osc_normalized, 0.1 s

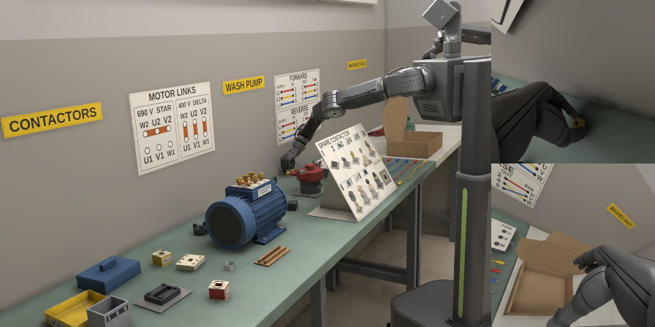R 384 -264 432, 0 0 -100, 100 0 0, 81, tips 13 -10 103, 18 89 104, 3 90 105, -11 90 102, -24 88 86. L 597 422 15, 0 0 -100, -11 -99 0, 6, tips 13 -25 104, 14 -50 105, 6 -37 60, -8 -34 53, -18 -33 48. Base. Camera -1235 1654 599, 85 -47 -23, -49 -87 -7

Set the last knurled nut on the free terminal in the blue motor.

[0.000, 0.000, 0.000, 0.000, 0.000, 0.000, -1.00, 0.000, 0.000, 0.000, 0.000, 0.000, 0.000, 0.000, 0.000, 0.000, 0.000, 0.000, 0.000, 0.000, 0.000, 0.000, -0.011, -0.004, 0.044, 0.000, 0.000, 0.000, 1.00, 0.000, 0.000, 0.000, 0.000, 0.000, 0.000, 0.000, 0.000, -0.007, 0.000, 0.000, -0.009, 0.005, -0.001, -0.009, 0.000, 0.000, 0.000]
